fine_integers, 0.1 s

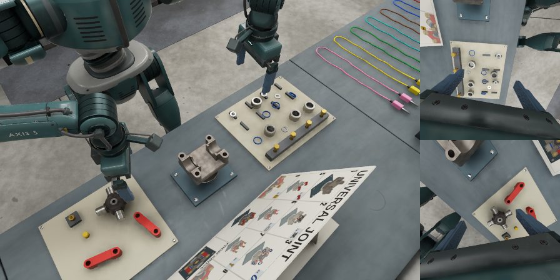R 415 -172 134, 1 0 -100, 88 -47 1, 110. L 405 223 203, 0 1 -100, -99 16 1, 110. Base. Camera 761 -211 716, -43 35 -83, 62 78 1
41508,-17193,13384,26878,16138,102,11000,40503,22323,20326,-20291,23954,160,11000,0,0,0

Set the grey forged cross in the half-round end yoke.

41455,-20521,9269,25341,18480,107,11000,40492,22303,20335,-20285,23949,167,11000,-26,-20,-1
